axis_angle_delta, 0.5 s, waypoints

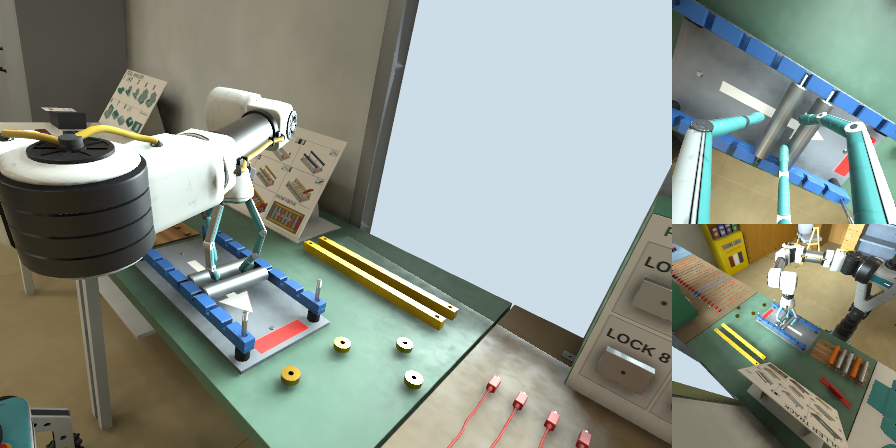R 494 -287 61, -1 0 -100, 15 -99 0, 58, tips 0 -41 200, 28 16 199, -28 16 199. Base. Camera 210 -890 453, 62 68 -38, 77 -62 16

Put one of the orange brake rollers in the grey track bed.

position: 0.1 0.0 0.2; gripper: 5.6; thumb: 0.0 0.3 0.0; index: 0.4 0.2 0.0; middle: -0.3 0.2 0.0
base: 0.0 0.0 0.0
